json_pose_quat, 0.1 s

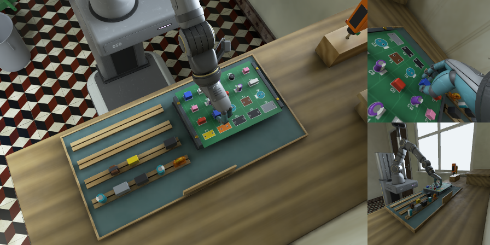R 519 108 56, 0 0 -100, 100 4 0, 15, tips 13 24 104, 23 51 105, 7 52 105. Base. Camera 778 -122 796, -34 17 -92, 44 90 1
{"arm": {"position": [0.519, 0.108, 0.056], "rotation": [0.002, -0.695, -0.719, 0.000], "gripper": 0.015, "thumb": [0.013, 0.024, 0.104], "index": [0.023, 0.051, 0.105], "middle": [0.007, 0.052, 0.105]}, "base": [0.000, 0.000, 0.000]}

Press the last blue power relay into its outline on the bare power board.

{"arm": {"position": [0.524, 0.090, 0.087], "rotation": [0.002, -0.695, -0.719, -0.001], "gripper": 0.020, "thumb": [0.013, 0.022, 0.104], "index": [0.023, 0.054, 0.105], "middle": [0.007, 0.053, 0.105]}}
